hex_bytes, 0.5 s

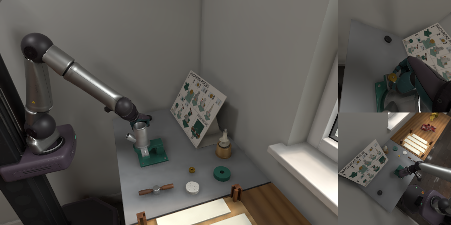R -179 598 852, 0 100 0, 35 0 94, 14, tips 13 27 124, 15 68 126, 6 45 69, -10 41 62, -22 40 56. Base. Camera 700, -3 50 87, 100 5 0

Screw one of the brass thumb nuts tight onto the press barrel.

7FC803803800800800F5773A8878018CE77F7FA800800800800800800800800800800800800
